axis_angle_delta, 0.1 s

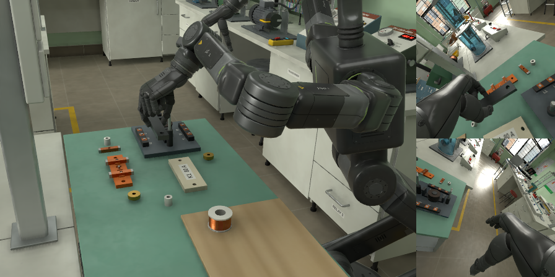R 415 -286 219, 0 0 -100, 100 0 0, 96, tips 15 -12 123, 21 106 124, 4 106 125, -13 107 122, -28 104 102. L 553 151 140, 3 0 -100, -94 -33 -3, 10, tips 15 -31 124, 16 -66 125, 6 -45 63, -10 -43 56, -22 -42 50. Base. Camera 436 1139 556, -1 -91 -42, -100 0 2

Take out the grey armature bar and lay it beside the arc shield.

right position: 0.0 0.0 0.0; rotation: -0.91 0.39 -0.16 0.1
left position: 0.0 2.0 -4.7; rotation: 0.83 0.53 -0.16 0.2; gripper: 0.0; thumb: 0.2 -2.0 -0.7; index: 0.3 1.8 -0.6; middle: 0.0 0.1 0.0; ring: 0.0 0.0 0.0; little: 0.1 0.0 0.0
base: 0.0 0.0 0.0
